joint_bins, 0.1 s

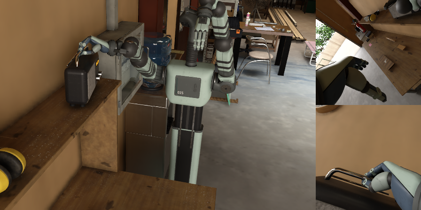R joints 124 10 89 22 34 69 -59, 699 -372 699, 67 -60 -44, -7 -64 77, 0, tips 13 35 103, 18 41 105, 4 35 100, -10 34 99. L joints 158 -8 12 21 -33 -102 45, 466 59 712, 0 0 -100, -100 0 0, 81, tips 13 10 103, 18 -89 104, 3 -89 105, -11 -90 102. Torso joints 836. Camera 1818 172 1078, -88 -18 -44, -22 97 4

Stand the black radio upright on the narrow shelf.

128 129 128 129 129 128 130 0 124 114 138 130 139 137 128 130 129 128 128 128 128 128 128 128 128 128 128 255 128 128 128 128 128 128 128 128 128 128 128 128 128
